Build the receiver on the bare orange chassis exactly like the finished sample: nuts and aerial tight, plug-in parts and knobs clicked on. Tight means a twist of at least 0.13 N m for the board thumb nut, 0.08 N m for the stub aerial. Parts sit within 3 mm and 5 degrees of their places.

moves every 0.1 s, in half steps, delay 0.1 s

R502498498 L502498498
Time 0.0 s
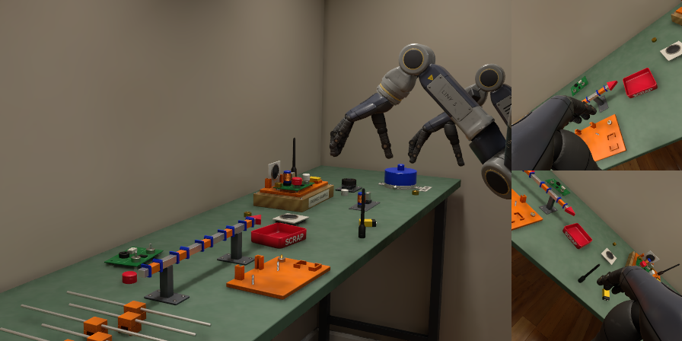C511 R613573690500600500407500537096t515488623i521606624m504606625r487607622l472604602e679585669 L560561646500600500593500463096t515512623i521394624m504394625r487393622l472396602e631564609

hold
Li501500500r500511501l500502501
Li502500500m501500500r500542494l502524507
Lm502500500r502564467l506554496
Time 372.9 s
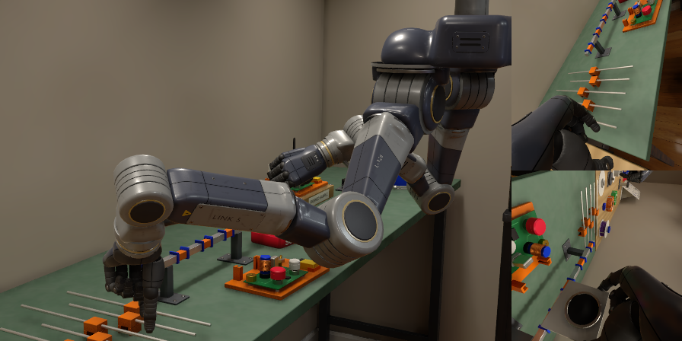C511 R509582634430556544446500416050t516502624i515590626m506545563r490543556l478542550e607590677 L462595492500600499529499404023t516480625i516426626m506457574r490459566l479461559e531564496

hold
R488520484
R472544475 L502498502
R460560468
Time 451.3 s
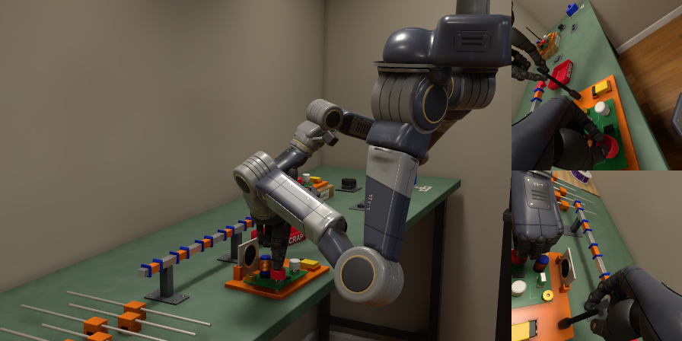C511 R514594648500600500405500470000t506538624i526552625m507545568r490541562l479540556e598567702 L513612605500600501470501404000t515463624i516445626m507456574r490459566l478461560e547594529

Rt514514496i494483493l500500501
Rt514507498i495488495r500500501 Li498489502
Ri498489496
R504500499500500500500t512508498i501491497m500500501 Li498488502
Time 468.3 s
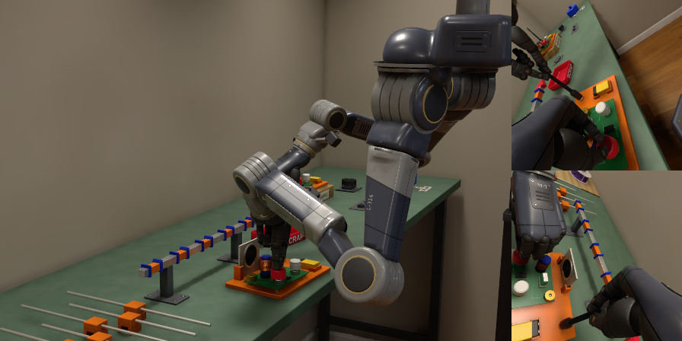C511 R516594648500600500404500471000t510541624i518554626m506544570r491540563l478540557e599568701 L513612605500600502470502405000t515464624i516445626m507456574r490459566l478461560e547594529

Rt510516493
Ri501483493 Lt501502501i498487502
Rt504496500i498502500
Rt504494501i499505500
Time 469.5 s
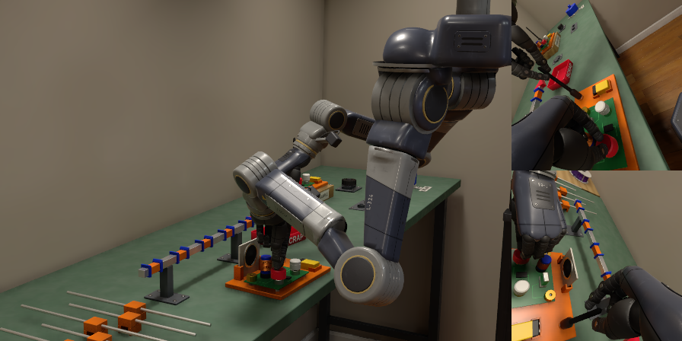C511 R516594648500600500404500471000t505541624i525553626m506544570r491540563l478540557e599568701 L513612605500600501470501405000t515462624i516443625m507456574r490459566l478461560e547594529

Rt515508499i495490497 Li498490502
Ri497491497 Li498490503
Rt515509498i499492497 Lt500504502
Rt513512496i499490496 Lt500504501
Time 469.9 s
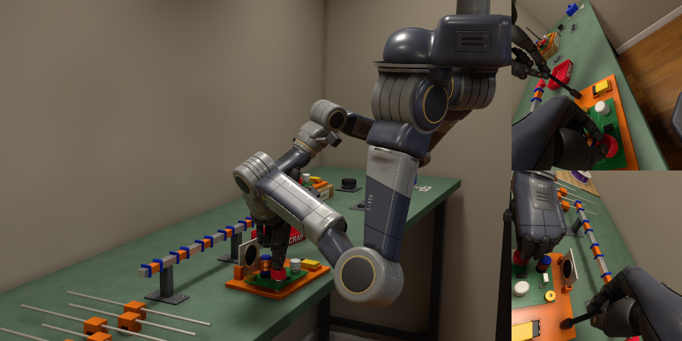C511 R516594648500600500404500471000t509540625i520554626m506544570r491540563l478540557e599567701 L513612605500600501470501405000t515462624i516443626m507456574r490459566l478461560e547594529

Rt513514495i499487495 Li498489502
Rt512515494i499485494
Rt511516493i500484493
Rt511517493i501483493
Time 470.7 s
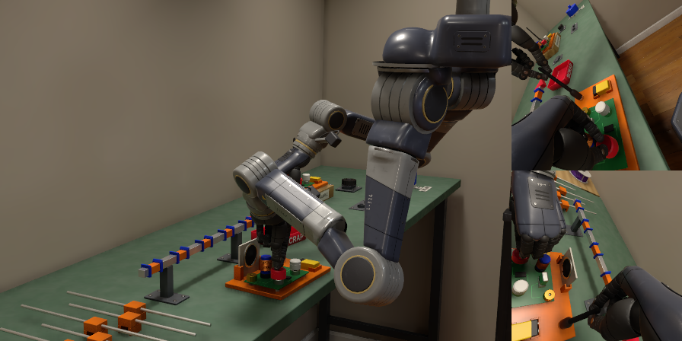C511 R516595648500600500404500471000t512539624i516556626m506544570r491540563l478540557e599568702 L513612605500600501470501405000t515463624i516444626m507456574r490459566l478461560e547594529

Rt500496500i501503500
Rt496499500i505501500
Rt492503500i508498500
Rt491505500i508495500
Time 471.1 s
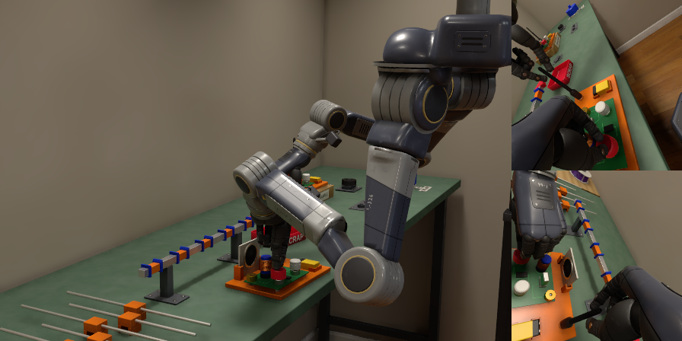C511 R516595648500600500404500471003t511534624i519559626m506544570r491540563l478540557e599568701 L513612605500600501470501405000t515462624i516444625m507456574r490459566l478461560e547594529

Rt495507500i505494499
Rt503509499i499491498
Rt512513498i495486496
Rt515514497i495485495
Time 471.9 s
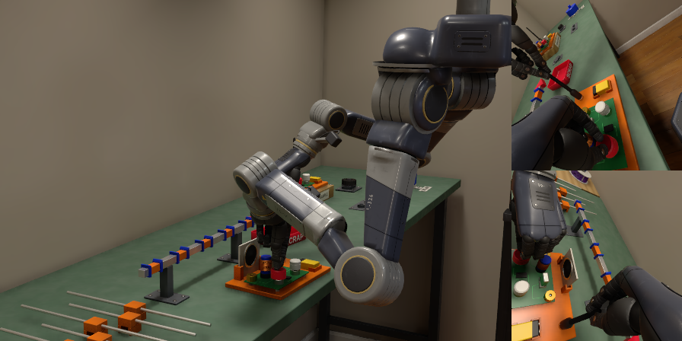C511 R516594648500600500404500471000t509541625i521554626m506544570r491540563l478540557e599568701 L513612605500600501470501405000t515462624i516443625m507456574r490459566l478461560e547594529

Rt513514494i499486494
Rt512516493i499485493
Ri500484493
Rt511517493
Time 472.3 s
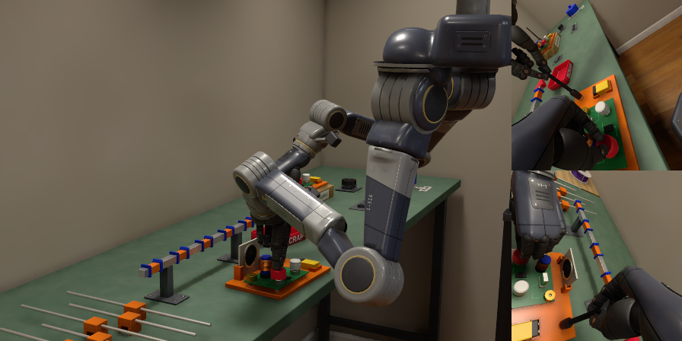C511 R516595648500600500404500471000t510540624i516555626m506544570r491540563l478540557e599568701 L513612605500600501470501405000t515462624i516443625m507456574r490459566l478461560e547594529

hold
Rt503497500i500502500
Rt503494500i500505500
Rt502494500i500505500
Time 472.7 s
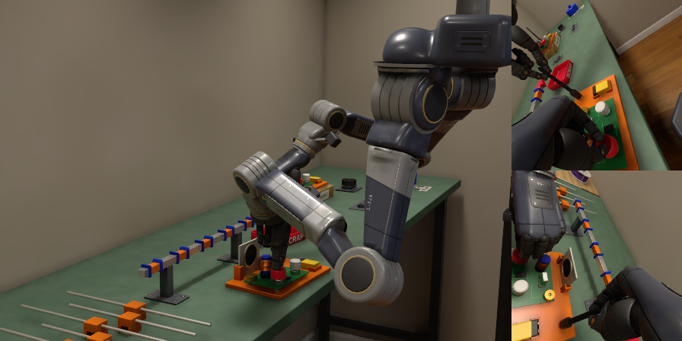C511 R516595648500600500404500471000t511538624i516556626m506544570r491540563l478540557e599568701 L513612605500600501470501405000t515463624i516444625m507456574r490459566l478461560e547594529

Rt498497500i503503500
Rt493501500i507499500
Rt491505500i509496500
Rt493506500i506494500
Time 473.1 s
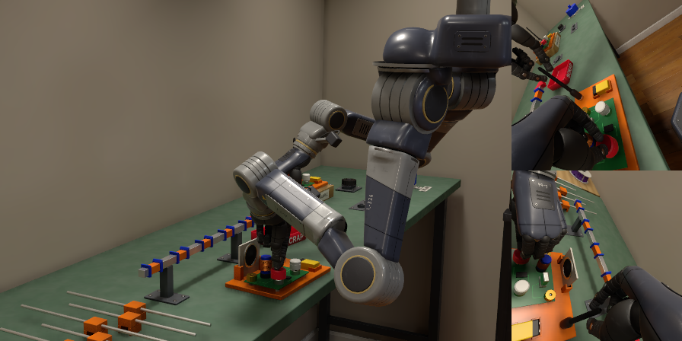C511 R516595648500600500404500471002t509535624i521559626m506544570r491540563l478540557e599568701 L513612605500600501470501405000t515462624i516444625m507456574r490459566l478461560e547594529

Rt500508500i501493499
Rt509512499i496488497
Rt514515497i495485495
Rt515508499i496490497
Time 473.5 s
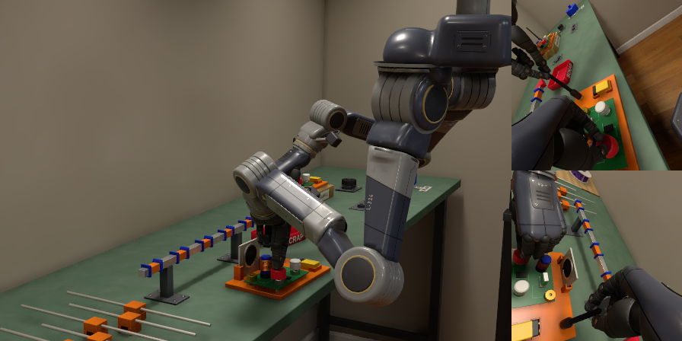C511 R516594648500600500404500471000t507543624i523552626m506544570r491540563l478540557e599568701 L513612605500600501470501405000t515462624i516443625m507456574r490459566l478461560e547594529

Rt514508498
Rt514509497i497490496
Rt513511496i497488495
Rt513513495i498487494
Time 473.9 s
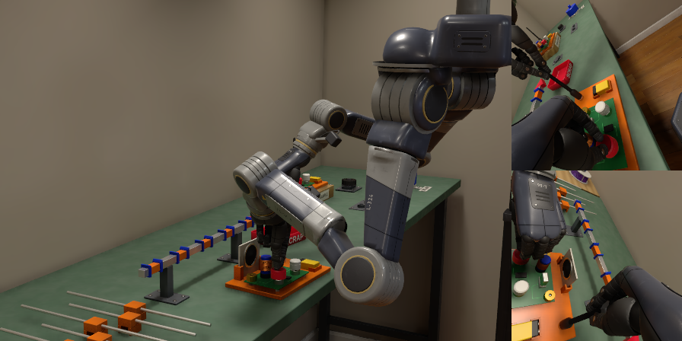C511 R516594648500600500404500471000t509541625i520554627m506544570r491540563l478540557e599568701 L513612605500600501470501405000t515462624i516443625m507456574r490459566l478461560e547594529

Rt512515494i499485494
Rt510516493
Rt510517493i502484494
Rt509517493
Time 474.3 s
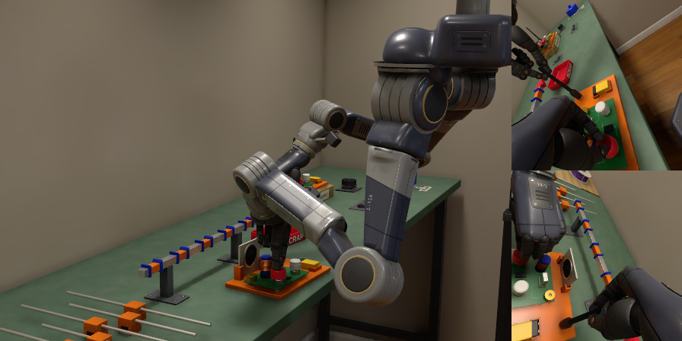C511 R516595648500600500404500471000t512540624i516555626m506544570r491540563l478540557e599568701 L513612605500600501470501405000t515463624i516444625m507456574r490459566l478461560e547594529

Rt502498500i500501500
Rt502495500i499504499
Rt501494500i498505499
Rt499496500i501503499
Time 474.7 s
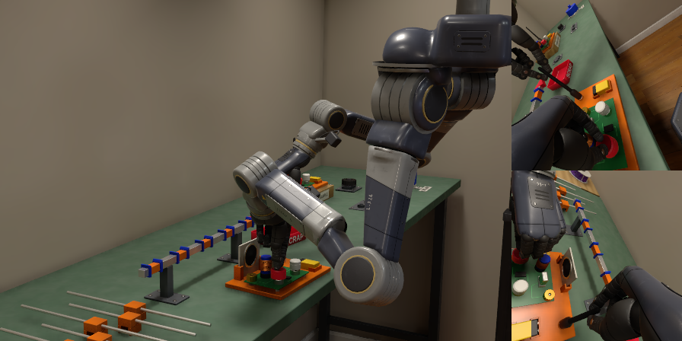C511 R516595648500600500404500471000t513536624i516558626m506544570r491540563l478540557e599568701 L513612605500600501470501405000t515463624i516444625m507456574r490459566l478461560e547594529

Rt494500500i505501500
Rt491504500i509497500
Rt491506500i508495500
Rt497507500i504493500 Li498489503
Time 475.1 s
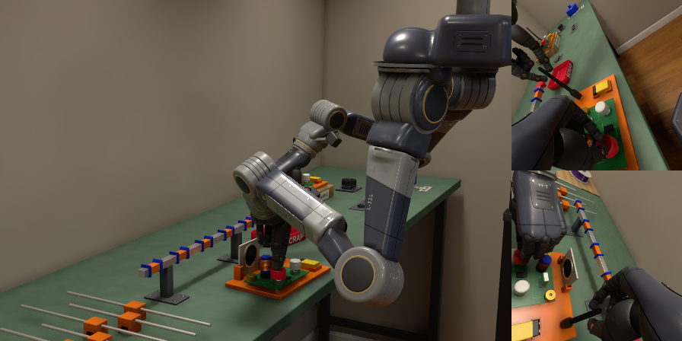C511 R516595648500600500404500471000t507536624i523558626m506544570r491540563l478540557e599568701 L513612605500600501470501405000t515462624i516444625m507456574r490459566l478461560e547594529

Rt506510499i498490498
Rt513514497i495485495
Rt514514496i495485494 Li498488502
Rt514507498i496491497
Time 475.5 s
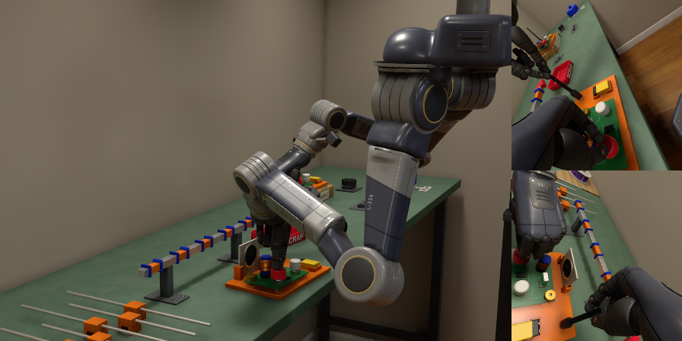C511 R516595648500600500404500471000t508543624i523552626m506544570r491540563l478540557e599568701 L513612605500600502470502405000t515463624i516445626m507456574r490459566l478461560e547594529

Rt514508498 Li498487501
Rt514510497i498489496 Lt500502501
Rt513513496i498488495
Rt511514494i499486494 Li498489502
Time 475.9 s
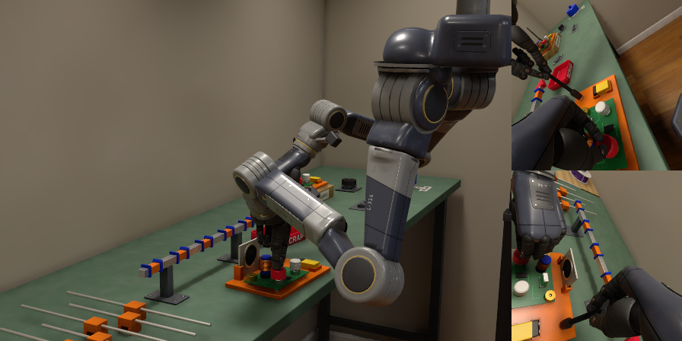C511 R516594648500600500404500471000t512541625i520554626m506544570r491540563l478540557e599568701 L513613605500600501470501404000t515462624i516443625m507456574r490459566l478461560e547594529

Rt510516493i499485493
Ri501484493
Rt509518493i501483493 Lt500504501
Lt500505501i498491502
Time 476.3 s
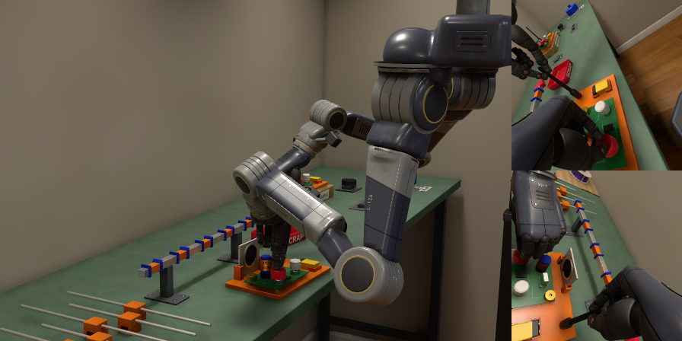C511 R516595648500600500404500471000t513539625i517555626m506544570r491540563l478540557e599568701 L513612605500600501470501405000t515461624i516442625m507456574r490459566l478461560e547594529

Rt501497500i499503500
Rt501495500i500505500
Rt500495500i501505500
Rt496498500i504502500 Li498491503
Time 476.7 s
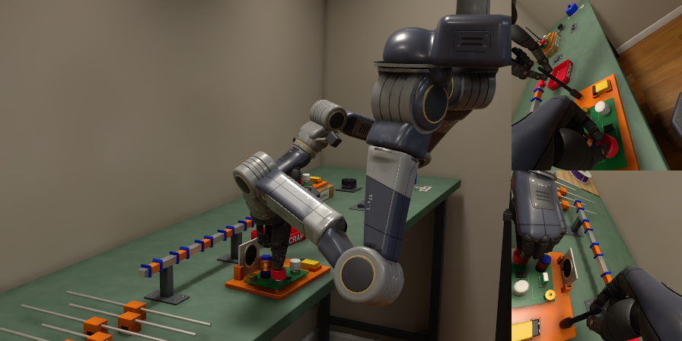C511 R516595648500600500404500471001t513536625i516558626m506544570r491540563l478540557e599568701 L513613605500600501470501405000t515462624i516443625m507456574r490459566l478461560e547594529

Rt492502500i507498500
Rt491505500i509495500 Lt500504502
Rt495506500i506494500
Rt502509499i500492498
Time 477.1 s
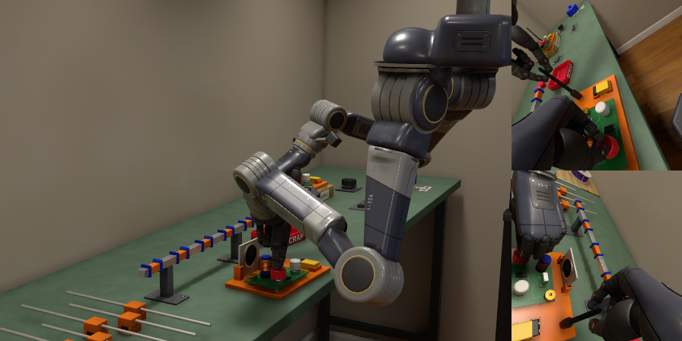C511 R516594648500600500404500471000t505537625i524557626m506544570r491540563l478540557e599568701 L513612605500600501470501405000t515463625i516445626m507456574r490459566l478461560e547594529

Rt510513498i495487496
Rt514515496i494484494 Lt500504501
Rt515508498i496491497
Ri498491497
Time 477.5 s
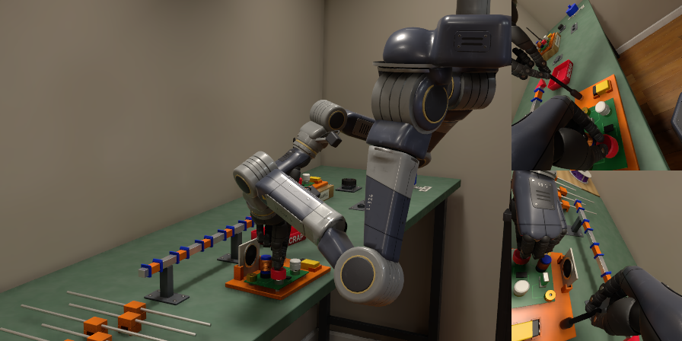C511 R516594648500600500404500470000t507542624i520553626m506544570r491540563l478540557e599568701 L513612605500600501470501405000t515462625i516444626m507456574r490459566l478461560e547594529

Rt515510497i500491497 Lt500505501i499489501
Rt513513495i499489495 Li498489501
Rt512514495i498486494
Rt512515494i499484493
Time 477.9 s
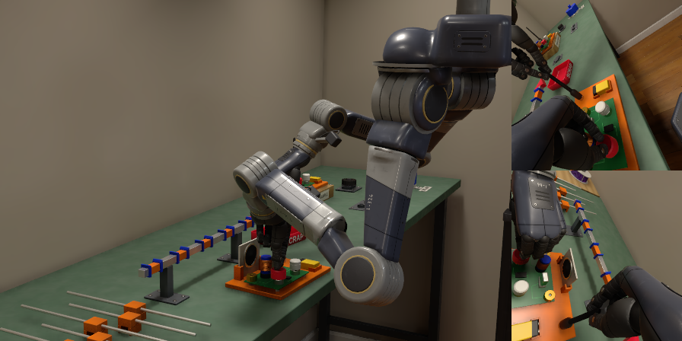C511 R516594648500600500404500471000t510540625i520555626m506544570r491540563l478540557e599568701 L513612605500600501470501404000t515462624i516443625m507456574r490459566l478461560e547594529

Rt511517493 Lt499506501
hold
Ri501483493
Rt503498500i498502500
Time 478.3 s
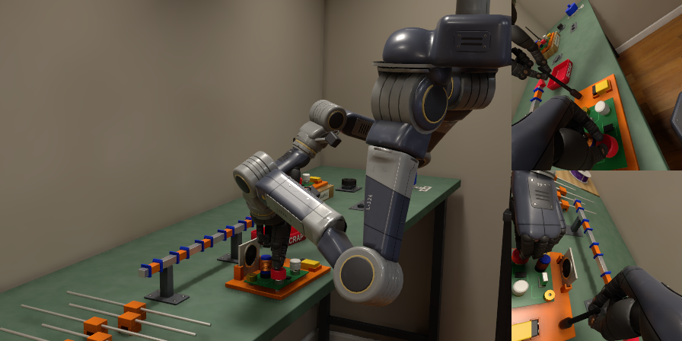C511 R516595648500600500404500471000t511540624i518555626m506544570r491540563l478540557e599568701 L513613605500600501470501405000t515462624i516443625m507456574r490459566l478461560e547594529

Rt503495500i499505500 Li498491502
Rt502494500i500505500
Rt499496500i503503500
Rt494500500i506500500
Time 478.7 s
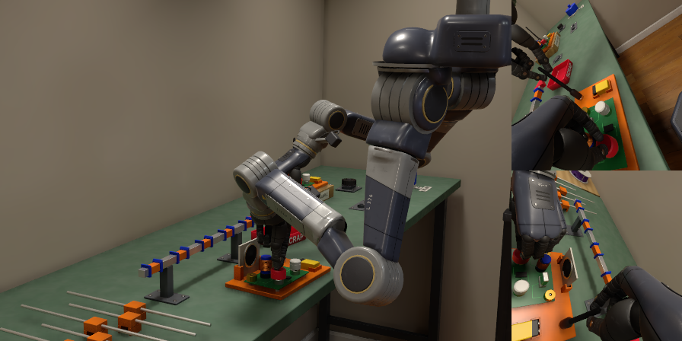C511 R516595648500600500404500471002t513535624i516559626m506544570r491540563l478540557e599568701 L513613605500600501470501405000t515462624i516443625m507456574r490459566l478461560e547594529

Rt491504500i508497500
Rt491506500i507495500
Rt498508500i502493499
Rt507511499i497489497 Li498492502
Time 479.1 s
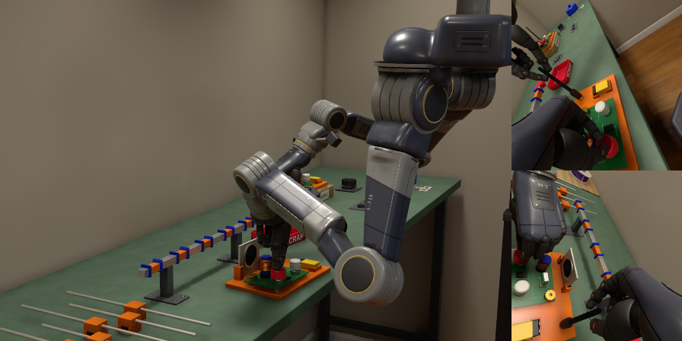C511 R516595648500600500404500471000t504538624i525556626m506544570r491540563l478540557e599568701 L513613605500600501470501404000t515462624i516443625m507456574r490459566l478461560e547594529

Rt515515497i495485495
Rt516508498i496490497
Ri497491497
hold
